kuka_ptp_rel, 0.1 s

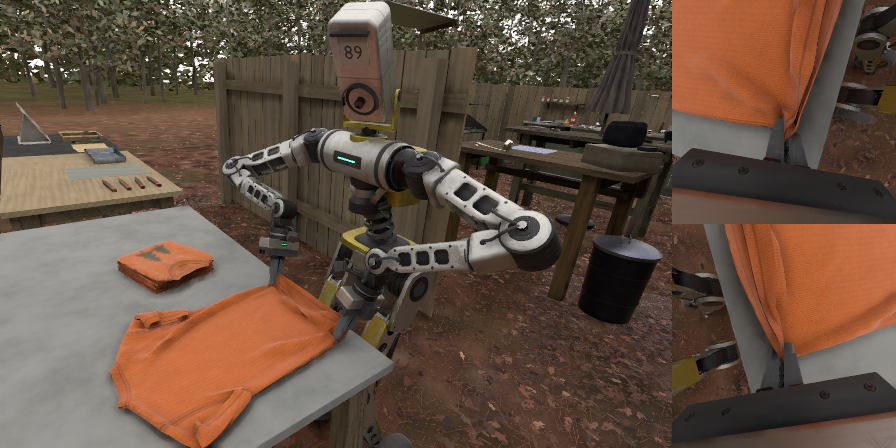R joints 62 44 -105 136 31 -70 7, 288 -78 806, 29 26 -92, 95 5 31, 3. L joints 56 79 -103 141 31 -51 -10, 273 219 806, 31 -23 -92, -95 -5 -31, 3. Torso joints 408. Base. Camera 733 772 1347, -57 -74 -35, -80 60 6

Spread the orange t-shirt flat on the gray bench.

R: PTP_REL {A1 -0.01, A2 0.02, A3 -0.03, A4 0.03, A5 -0.05, A6 0.00, A7 0.02}
R: GRIP(0.0)
L: PTP_REL {A1 -0.01, A2 0.01, A3 0.00, A4 0.03, A5 -0.07, A6 -0.01, A7 0.04}
L: GRIP(0.4)
